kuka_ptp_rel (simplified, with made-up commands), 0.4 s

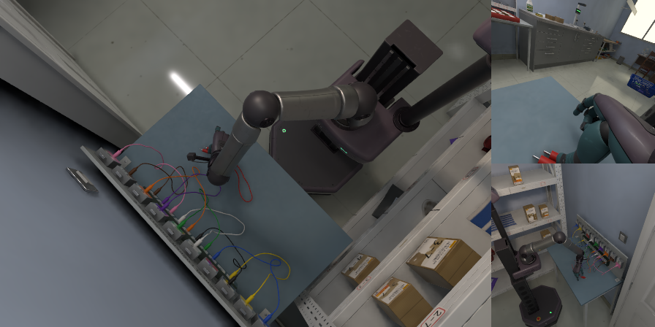R joints 29 64 18 86 117 -75 3, 449 -282 50, 4 -36 -93, -88 -46 14, 48, tips 15 3 124, 15 90 125, 7 44 74, -10 40 66, -21 40 59. Torso joints 746. Base. Camera 570 37 1497, -10 -11 -99, -74 68 0

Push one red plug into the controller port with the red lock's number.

PTP_REL {A1 -0.07, A2 0.52, A3 -0.07, A4 -0.41, A5 0.09, A6 -0.02, A7 0.16}
GRIP(47.9)
